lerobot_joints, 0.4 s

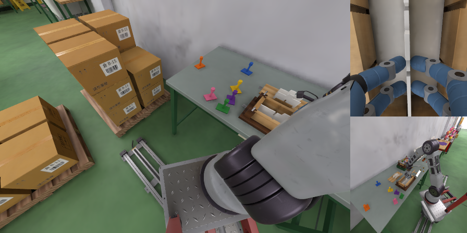R joints 70 24 124 1 32 -15, 444 -414 64, 1 0 -100, 56 -83 0, 4, tips 19 -10 146, 18 10 146, -18 10 146, -18 -10 146. Torso joints 381. Base. Camera 292 175 519, 54 -12 -83, -21 -98 0
{"j1.pos": 70.2, "j2.pos": 23.8, "j3.pos": 124.2, "j4.pos": 1.0, "j5.pos": 32.0, "j6.pos": -14.9, "grip.pos": 3, "thumb_x.pos": 18.5, "thumb_y.pos": -10.2, "thumb_z.pos": 145.8, "index_x.pos": 18.4, "index_y.pos": 10.0, "index_z.pos": 145.9, "middle_x.pos": -18.4, "middle_y.pos": 9.9, "middle_z.pos": 146.1, "ring_x.pos": -18.4, "ring_y.pos": -10.2, "ring_z.pos": 146.0, "t1.pos": 380.8, "forward.pos": 0.0, "left.pos": 0.0, "turn_left.pos": 0.0}

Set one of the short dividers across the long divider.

{"j1.pos": 70.1, "j2.pos": 22.2, "j3.pos": 123.4, "j4.pos": 0.9, "j5.pos": 34.4, "j6.pos": -14.7, "grip.pos": 8, "thumb_x.pos": 18.5, "thumb_y.pos": -12.8, "thumb_z.pos": 146.0, "index_x.pos": 18.4, "index_y.pos": 13.6, "index_z.pos": 146.1, "middle_x.pos": -18.4, "middle_y.pos": 12.6, "middle_z.pos": 146.4, "ring_x.pos": -18.4, "ring_y.pos": -12.9, "ring_z.pos": 146.4, "t1.pos": 380.8, "forward.pos": 0.0, "left.pos": 0.0, "turn_left.pos": 0.0}
